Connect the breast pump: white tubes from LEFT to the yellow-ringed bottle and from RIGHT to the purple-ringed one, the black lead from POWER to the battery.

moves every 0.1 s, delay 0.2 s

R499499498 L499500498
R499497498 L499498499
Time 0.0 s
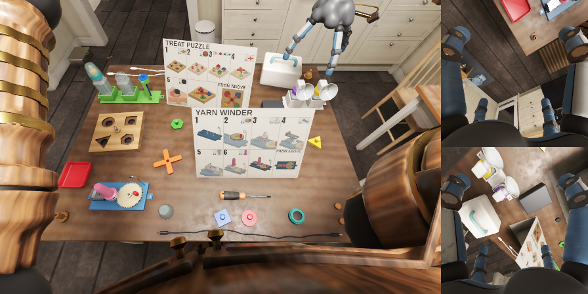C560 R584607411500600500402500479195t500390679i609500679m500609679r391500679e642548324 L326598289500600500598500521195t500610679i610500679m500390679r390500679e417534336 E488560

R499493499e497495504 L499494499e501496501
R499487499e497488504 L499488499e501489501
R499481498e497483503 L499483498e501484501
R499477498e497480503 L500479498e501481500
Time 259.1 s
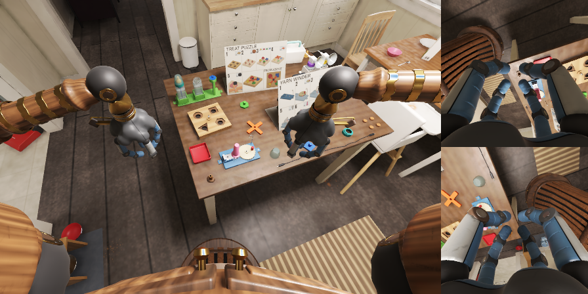C557 R567643339500600500430500429026t500477679i523500679m500523679r477500679e658547294 L432644339500600500429500570032t500526679i525500679m500474679r474500679e341585291 E500557

B504459510
B505455510
B506451511
B506448512
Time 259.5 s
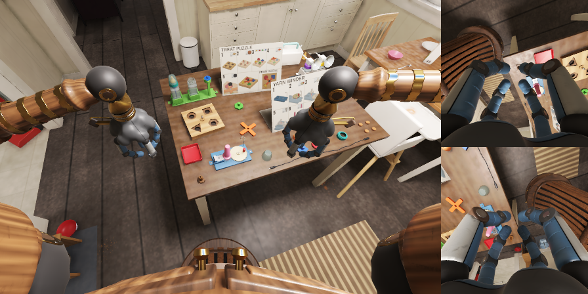C557 R567643339500600500430500429026t500477679i523500679m500523679r477500679e658547294 L432644339500600500429500570032t500526679i525500679m500474679r474500679e341585290 E500557

B506445513
B506443513
B507441514
B507439514
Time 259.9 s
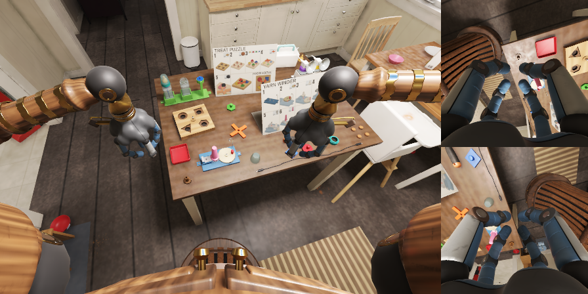C557 R567643339500600500430500429026t500477679i523500679m500523679r477500679e658547294 L432644339500600500429500570032t500526679i525500679m500474679r474500679e341585290 E500557

B507437514
B507436515
B508435515
B508434515
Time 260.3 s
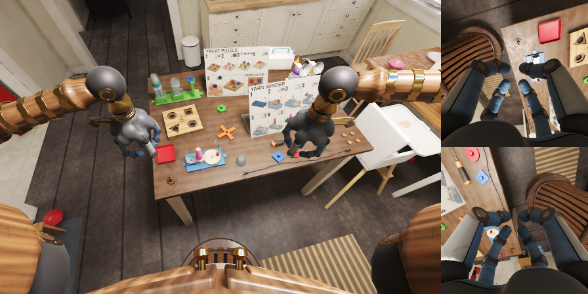C557 R567643339500600500430500429026t500477679i523500679m500523679r477500679e658547294 L432644339500600500429500570032t500526679i525500679m500474679r474500679e340585290 E500557

B508433515
B508433516
B508433516
B508434515
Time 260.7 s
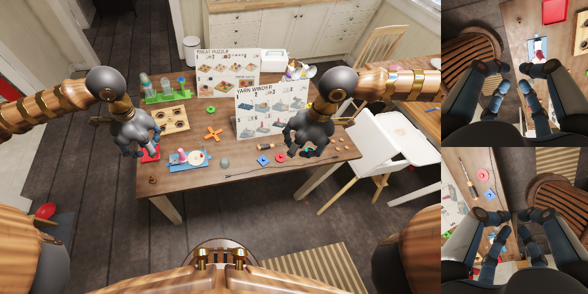C557 R567644339500600500430500429026t500477679i523500679m500523679r477500679e657547294 L432644339500600500429500570032t500526679i525500679m500474679r474500679e340585290 E500557

B507435515
B507436515
B507437515
B507439514
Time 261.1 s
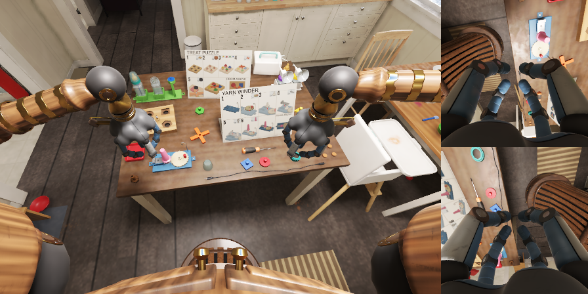C557 R567644339500600500430500429026t500477679i523500679m500523679r477500679e657547294 L432643339500600500429500570032t500526679i525500679m500474679r474500679e340585290 E500557

B507441513
B507444513
B506446513
B506449512
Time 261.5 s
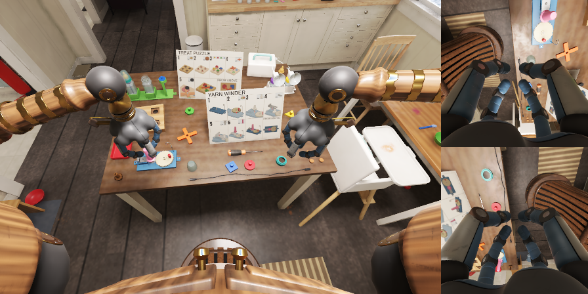C557 R567644339500600500430500429026t500477679i523500679m500523679r477500679e657547294 L432643339500600500429500570032t500526679i525500679m500474679r474500679e340585290 E500557

B506452511
B505455510
B504458510
B504462509
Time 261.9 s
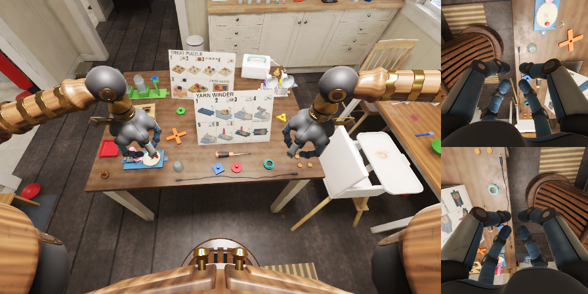C557 R567644339500600500430500429026t500477679i523500679m500523679r477500679e657547294 L432643339500600500429500570032t500526679i525500679m500474679r474500679e340585290 E500557

B504466508
B503470507
B503474506
B502479505
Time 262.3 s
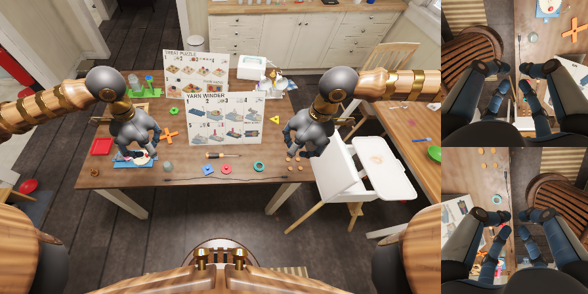C557 R566644339500600500430500429026t500477679i523500679m500523679r477500679e657547294 L432643339500600500429500570032t500526679i525500679m500474679r474500679e339585290 E500557

B502483504
B501487503
B501492502
hold
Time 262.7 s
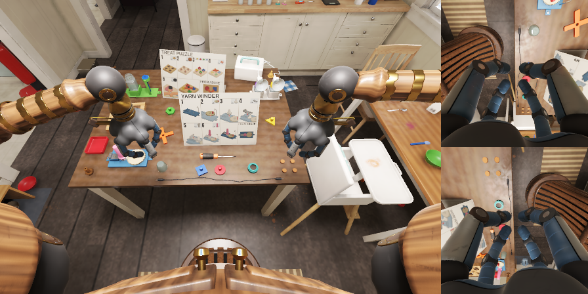C557 R566644339500600500430500429026t500477679i523500679m500523679r477500679e657547294 L431643339500600500429500570032t500526679i525500679m500474679r474500679e339585290 E500557

hold
hold
Rt500498501i503500502m500503501r496500501
Rt500481506i517500506m500520506r476500507
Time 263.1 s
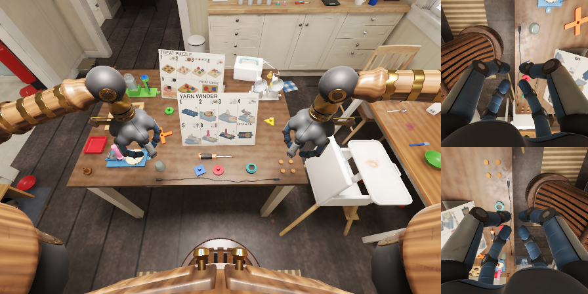C557 R567644339500600500430500429026t500477679i523500679m500523679r477500679e657547294 L432643339500600500429500570032t500526679i525500679m500474679r474500679e340585290 E500557

Rt500451508i565500506m500550508r433500507
Rt500428501i597500491m500572501r405500491
Rt500439494i595500475m500565493r409500474
Rt500463492
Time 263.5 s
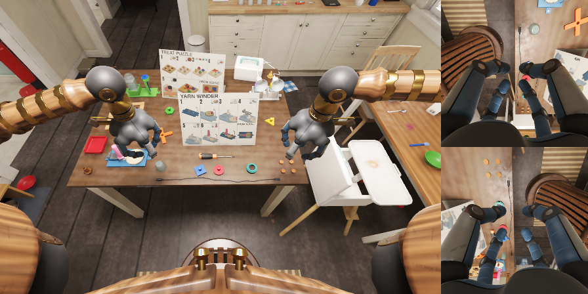C557 R567643339500600500430500429071t500454686i547500686m500544685r449500687e657547294 L432644339500600500429500570032t500526679i525500679m500474679r474500679e340585290 E500557

Ri525500484
Ri510500492m500506498r488500491
Ri506500494
Ri504500496
